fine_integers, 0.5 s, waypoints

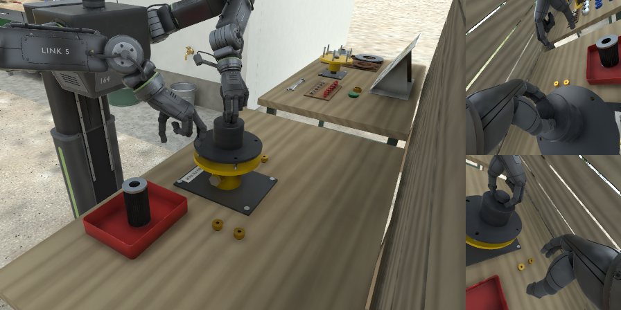R 508 -196 238, 0 1 -100, 87 50 0, 60, tips 12 3 104, 20 76 105, 5 76 105, -9 34 55, -18 33 50. L 508 4 216, 1 1 -100, -71 70 0, 27, tips 13 -19 104, 20 -58 105, 6 -58 105, -9 -36 47, -18 -35 43. Base. Camera 906 -682 572, -42 75 -51, 86 51 4
50757,-19580,23843,-15722,-27167,-76,6002,1239,308,10429,1964,7559,10530,483,7581,10547,-852,3432,5513,-1845,3340,4956,50810,422,21603,-12038,28905,136,2670,1272,-1889,10425,1993,-5828,10514,579,-5810,10544,-893,-3595,4688,-1843,-3507,4275,0,0,0

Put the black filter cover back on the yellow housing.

50723,-19596,23860,-15729,-27179,-51,6008,1236,336,10431,1966,7542,10532,479,7578,10551,-854,3432,5517,-1830,3341,4967,50730,371,20500,-12104,28974,-15,1201,1419,-3687,9942,1877,-5085,10317,497,-4999,10227,-913,-3620,4680,-1779,-3411,4372,-2,-14,1
